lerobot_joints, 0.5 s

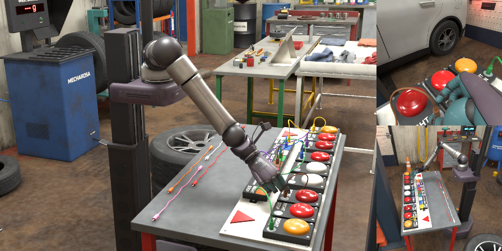R joints 58 79 35 84 -2 -20 8, 639 -277 75, 50 36 -79, 58 -82 -1, 13, tips 15 27 125, 15 66 125, 6 43 74, -10 40 66, -22 39 59. Torso joints 878. Base. Camera 877 -1640 764, -37 87 -33, 92 38 -2
{"j1.pos": 58.2, "j2.pos": 78.5, "j3.pos": 35.0, "j4.pos": 84.1, "j5.pos": -2.3, "j6.pos": -19.7, "j7.pos": 7.7, "grip.pos": 13, "thumb_x.pos": 14.6, "thumb_y.pos": 27.2, "thumb_z.pos": 124.5, "index_x.pos": 15.3, "index_y.pos": 66.3, "index_z.pos": 125.5, "middle_x.pos": 6.2, "middle_y.pos": 43.3, "middle_z.pos": 74.0, "ring_x.pos": -9.6, "ring_y.pos": 39.8, "ring_z.pos": 65.6, "little_x.pos": -21.6, "little_y.pos": 39.3, "little_z.pos": 59.0, "t1.pos": 877.8, "forward.pos": 0.0, "left.pos": 0.0, "turn_left.pos": 0.0}

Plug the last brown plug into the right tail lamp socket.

{"j1.pos": 58.1, "j2.pos": 78.5, "j3.pos": 35.0, "j4.pos": 84.1, "j5.pos": -2.2, "j6.pos": -19.7, "j7.pos": 7.7, "grip.pos": 3, "thumb_x.pos": 14.6, "thumb_y.pos": 34.8, "thumb_z.pos": 124.5, "index_x.pos": 15.3, "index_y.pos": 58.7, "index_z.pos": 125.6, "middle_x.pos": 5.7, "middle_y.pos": 43.7, "middle_z.pos": 73.4, "ring_x.pos": -9.6, "ring_y.pos": 40.6, "ring_z.pos": 66.3, "little_x.pos": -21.4, "little_y.pos": 39.3, "little_z.pos": 59.0, "t1.pos": 877.8, "forward.pos": -0.2, "left.pos": 0.1, "turn_left.pos": 0.0}
